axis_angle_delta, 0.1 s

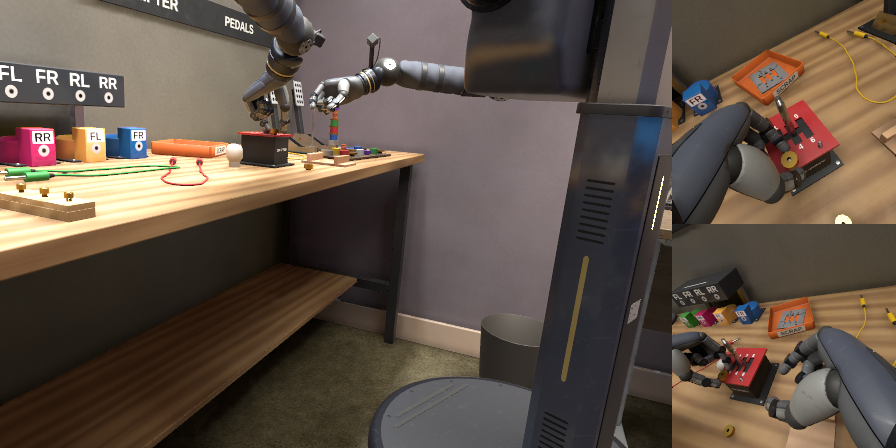R 562 40 894, -33 75 -58, 91 41 1, 17, tips 15 24 125, 15 69 126, 6 43 74, -10 41 66, -21 39 59. L 523 209 839, 10 -32 -94, -96 -28 0, 14, tips 21 -27 124, 15 -66 125, 7 -45 62, -10 -43 56, -22 -42 51. Base. Camera -369 846 882, 71 -67 -22, -67 -74 7

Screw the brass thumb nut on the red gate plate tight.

right position: 0.0 0.0 0.0; gripper: 1.8; thumb: 0.0 0.0 0.0; index: 0.0 0.0 0.0; middle: 0.0 0.0 0.0; ring: 0.0 0.0 0.0; little: 0.0 0.0 0.0
left position: 0.0 0.1 0.0; rotation: 0.00 0.00 1.00 2.3; gripper: 1.5; thumb: -0.3 0.1 0.0; index: 0.0 0.0 0.0; middle: 0.0 0.1 0.5; ring: 0.0 0.1 0.4; little: 0.1 0.1 0.2
base: 0.0 0.0 0.0
